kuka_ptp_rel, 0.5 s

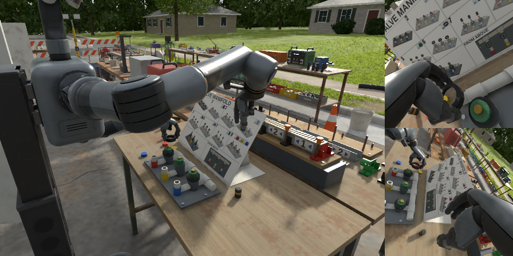R joints 26 97 -16 106 123 -67 -39, 520 -362 369, 0 0 -100, 54 84 0, 46, tips 17 16 124, 26 78 125, 6 78 125, -13 40 67. L joints 0 12 -33 119 -13 -84 40, 489 115 135, 0 0 -100, -100 -10 0, 51, tips 16 -13 124, 27 -80 125, 6 -81 125, -14 -42 56. Torso joints 768. Base. Camera -14 -903 665, 49 78 -39, 85 -53 0

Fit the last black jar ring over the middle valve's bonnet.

R: PTP_REL {A1 -0.24, A2 0.27, A3 0.16, A4 0.00, A5 0.31, A6 0.10, A7 -0.20}
R: GRIP(45.6)
L: PTP_REL {A1 14.96, A2 -4.72, A3 -19.73, A4 -8.98, A5 -5.30, A6 -17.93, A7 29.80}
L: GRIP(36.0)
